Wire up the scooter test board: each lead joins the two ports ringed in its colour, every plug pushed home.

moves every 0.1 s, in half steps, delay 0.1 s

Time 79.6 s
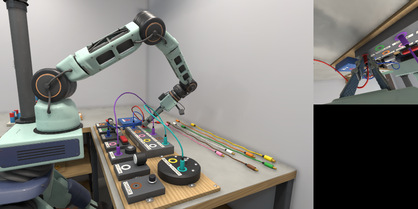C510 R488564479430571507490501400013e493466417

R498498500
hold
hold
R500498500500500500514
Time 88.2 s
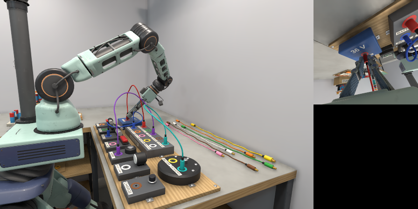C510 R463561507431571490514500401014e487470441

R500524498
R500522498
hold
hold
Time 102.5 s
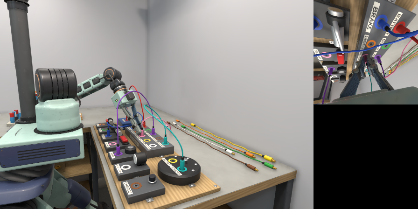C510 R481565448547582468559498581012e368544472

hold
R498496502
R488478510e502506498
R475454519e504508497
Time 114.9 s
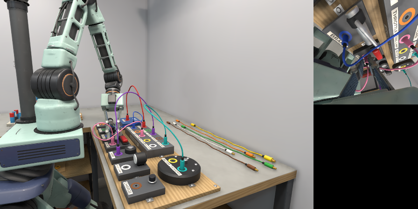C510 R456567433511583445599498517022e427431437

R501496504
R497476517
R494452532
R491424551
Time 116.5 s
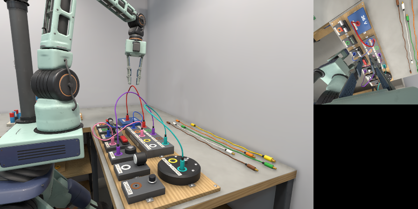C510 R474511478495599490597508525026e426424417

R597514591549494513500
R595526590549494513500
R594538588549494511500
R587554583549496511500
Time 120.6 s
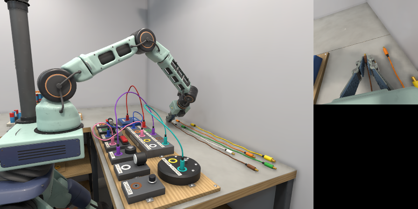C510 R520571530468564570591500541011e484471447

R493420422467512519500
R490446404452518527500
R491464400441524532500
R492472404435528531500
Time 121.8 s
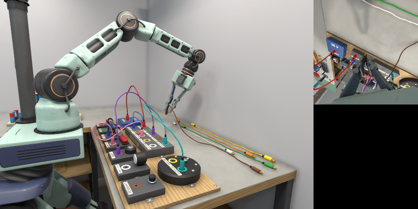C510 R515545474455589493579536450011e467457453

R484486385436526498500
R480498386451520497500
R471534404469512498500
R465568431484506499500
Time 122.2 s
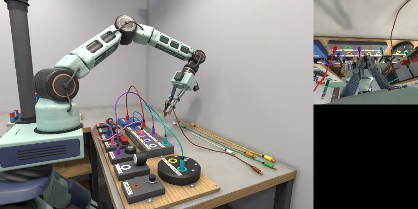C510 R512542450451580465566507425011e465459457

R473574464
R484560483
R493538493
R498518500500500498500
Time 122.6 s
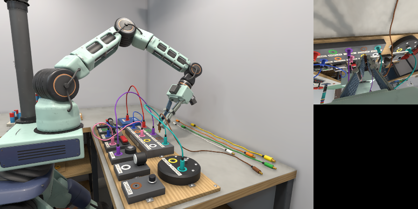C510 R507556440451577460564501423011e464461460

R500506502
hold
hold
R500508500
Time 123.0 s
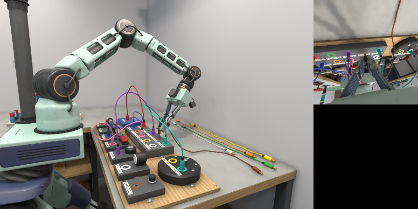C510 R506559440451578460564500423011e464462460

R500516502
R500518502
R500516500
R500514500
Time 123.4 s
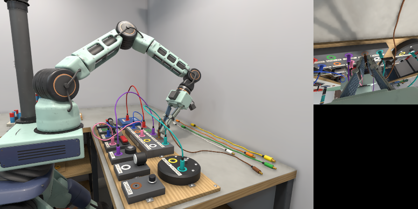C510 R506562440451577460564500423011e465464461

R500512500
hold
hold
hold
R500512500
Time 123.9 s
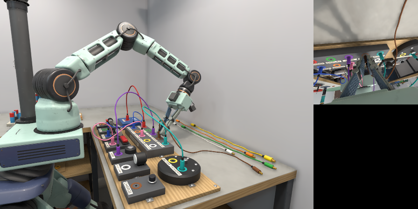C510 R507563440451577460564500423011e466465462

R500518500
R500520500
R500516500
hold
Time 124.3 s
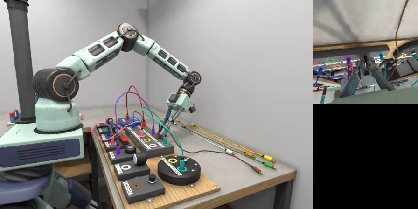C510 R506564440451577459564500423011e466466462

R500518500
hold
hold
R500508500
R500500500
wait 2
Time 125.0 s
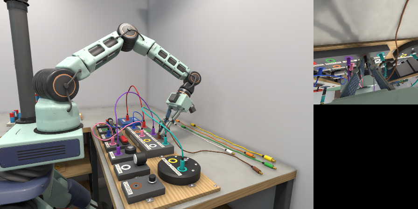C510 R506564440451577460564500423011e466466462

R500500500500500500515
hold
hold
hold
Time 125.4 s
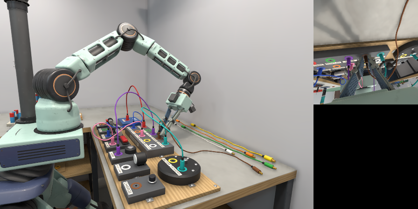C510 R506564440451577460564500423021e466465462

R502496502
R514478510
R530458519502498500500
R554436526504494501500
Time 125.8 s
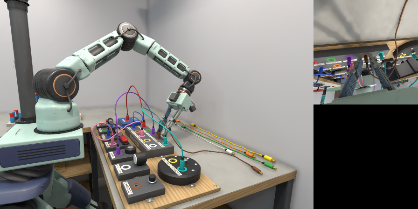C510 R508562441451577460564500423026e466465461

R574426523507486505500
R583444498517462513500
R583470474529436523500
R569490465534424528500
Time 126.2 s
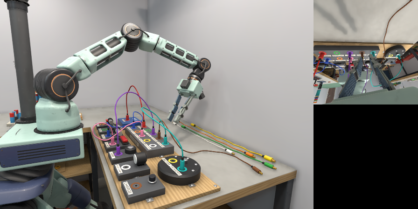C510 R522549445454578458574508433026e472467457

R552498466534420528500
R543500467532418529500
R541500468528420529500
R543500467524418532500
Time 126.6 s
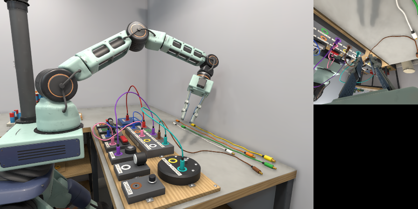C510 R534547437463580453593536489026e478467450

R541500468523418534500
R540500466521418537500
R540500464519418537500
R540500464515418538500
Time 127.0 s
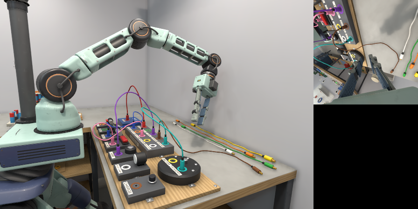C510 R543547430473581447568554549026e481465445

R542500463513420538500
R544500463512418541500
R544500463507420539500
R546500465506420542500
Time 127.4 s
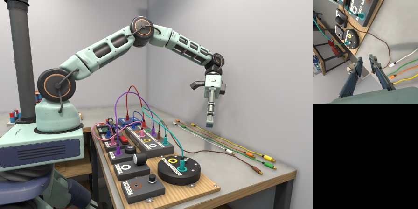C510 R553547422484580443511559580026e484464440

R548500464502420544500
R550500462501420547500
R548502462499420547500
R548504464495422548500
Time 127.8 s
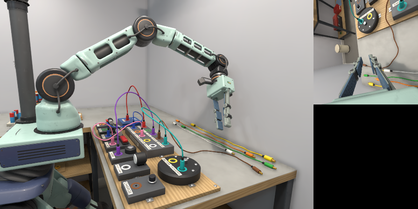C510 R563547414494578437446550568026e487465435

R548506464493424548500
R555516459491424549500
R558530454489426549500
R552560451490436543500
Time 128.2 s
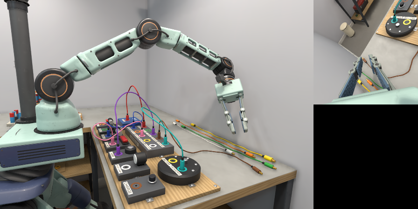C510 R574548406504574433406525522026e491469430

R540584454492454532500
R522582465493474518500
R509564484
R501538494
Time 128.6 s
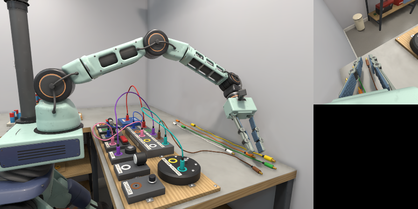C510 R583563397510571430401501487026e498479427

R501520496
hold
hold
hold
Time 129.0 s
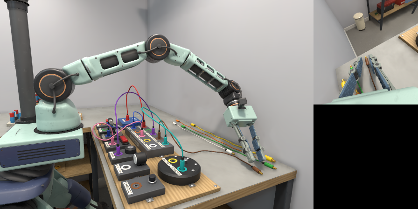C510 R583569396511571430401501486026e499482427

R500512500502494500494
R500524502502490500500
R498528500500492500500
R498526502500496500500
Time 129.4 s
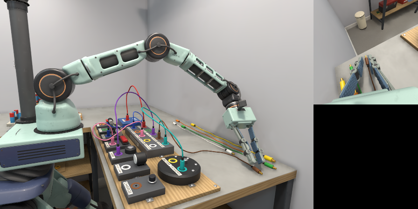C510 R583571396513571431402501482020e498481427

R500522500
R500516500
R500508500
hold
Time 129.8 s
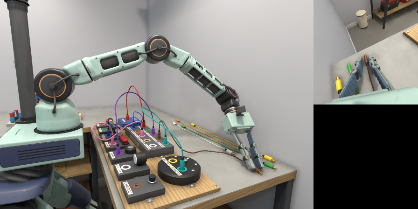C510 R583576396515571431402501481020e499483428

hold
R500504500500500500480
hold
hold
hold
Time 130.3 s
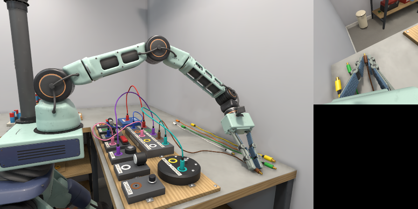C510 R583576396514571431402501481012e499483428

R502502502
hold
hold
hold
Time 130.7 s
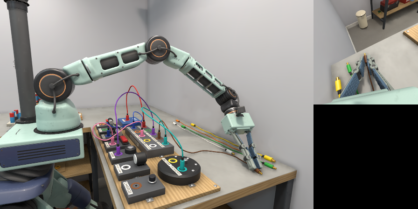C510 R583576396514571431402501481011e499483428

R500476500
R496448499502500500500
R475420486506500501500
R448414473513500504500
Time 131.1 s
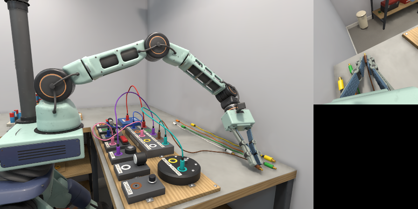C510 R583571396515571431402502480011e497479427

R421428458527502505500
R402450447540502509500
R393468441551502513500
R391476439560502513500
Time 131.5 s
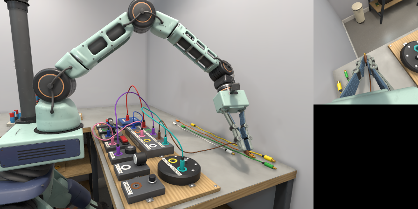C510 R568556387513583446402502480011e484453415

R391478439566502514500
R391478439568502514500
R393480439566502514500
R391482439566502514500
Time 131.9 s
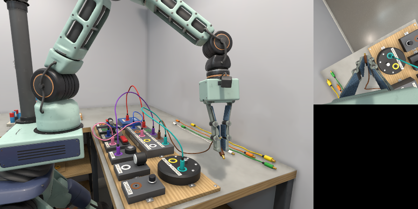C510 R544551374504599487402502482011e465438390

R393484441567502512500
R393484443567500512500
R389484442567500512500
R389486444561500511500
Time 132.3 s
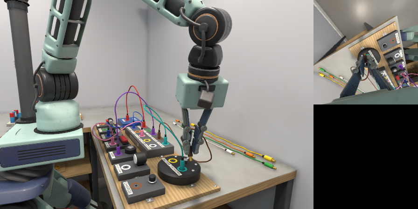C510 R520547361496594534401502483011e455438369

R384490445551500511500
R388502456538500509500
R415536490523500506500
R447570520511498502500
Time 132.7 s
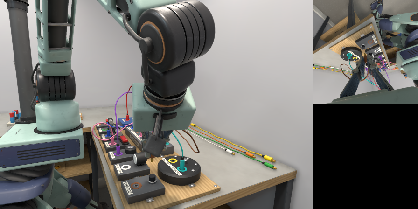C510 R497545350490575566401501484011e449445353

R475576529
R490560520
R498534509
R500516502
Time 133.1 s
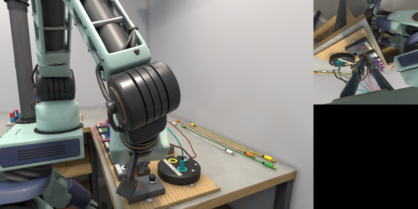C510 R489559354489571569401501483011e450449348

R500506500
hold
hold
hold
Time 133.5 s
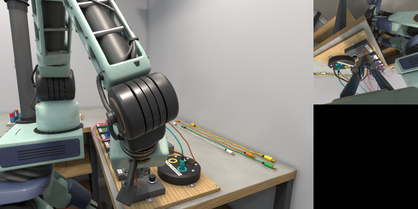C510 R489562354489572569401501483011e450450347

hold
R502508500
R502516500
R500518500
R500514500
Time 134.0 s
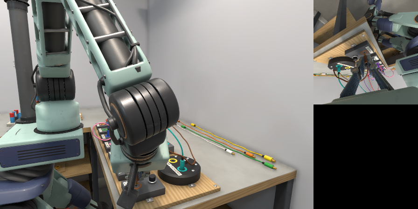C510 R489564354489571569401501483011e451451346

R500512500
R500512500
hold
hold
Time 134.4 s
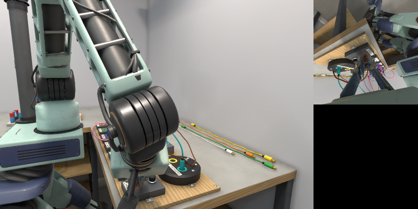C510 R489566354489571569401501483011e451452345

hold
R500514500
R500520500
R500522500
R500522500
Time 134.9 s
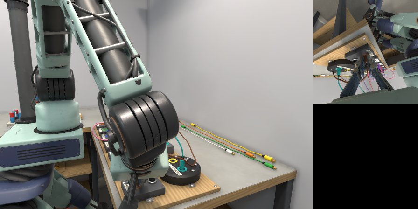C510 R489567354489571570401501483011e452453344

hold
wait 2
R500508500
R500500500
R500498500
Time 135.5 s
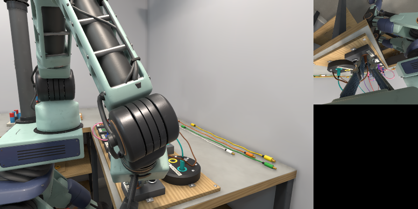C510 R489567354489570570401501483011e452454344

R500498500498500500500
hold
hold
R500498500500500500515
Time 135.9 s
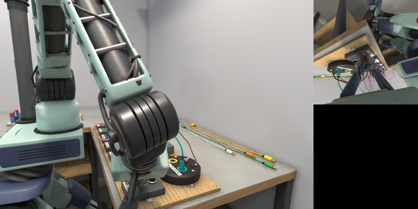C510 R489567354489571569401501483011e452453344

hold
hold
hold
hold
